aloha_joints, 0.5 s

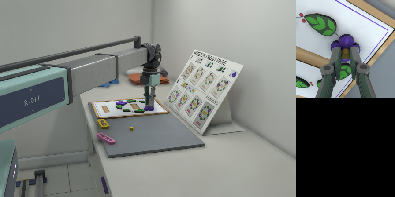R joints -49 90 229 230 0 -90 19, 657 691 51, 0 0 -100, 49 -87 0, 13. Torso joints 564. Base. Camera 252 -558 476, 29 91 -30, 95 -30 2
[-0.850, 1.577, 0.229, 0.230, 0.003, -1.578, 0.335, 0.14, 0.564, 0.000, 0.000, 0.000]

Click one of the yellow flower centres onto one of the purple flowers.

[-0.850, 1.569, 0.229, 0.230, 0.003, -1.569, 0.335, 0.12, 0.564, 0.000, 0.000, 0.000]
